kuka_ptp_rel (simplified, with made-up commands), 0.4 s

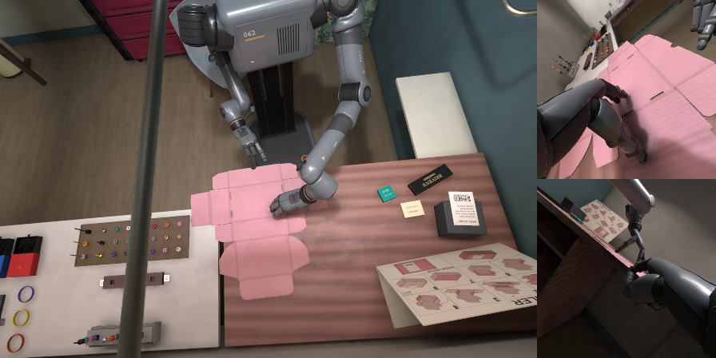R joints -60 8 -26 116 -26 14 13, 296 -139 762, 56 15 -82, 79 20 58, 0, tips 35 77 95, 30 110 121, 6 40 65, -13 38 60. L joints 38 12 -38 79 61 -72 -48, 548 -65 816, 0 -4 -100, 2 100 -4, 96, tips 17 14 122, 29 -106 123, 6 -107 124, -18 -107 121. Torso joints 673. Base. Camera 825 -101 1858, -35 -2 -94, 22 97 -10

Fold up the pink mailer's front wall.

R: PTP_REL {A1 0.18, A2 0.08, A3 0.01, A4 0.04, A5 0.02, A6 -0.26, A7 0.14}
L: PTP_REL {A1 0.16, A2 -0.50, A3 -0.27, A4 -1.58, A5 0.10, A6 0.79, A7 -0.84}
L: SET_middle({middle_x 0.0, middle_y -0.1, middle_z 1.0})
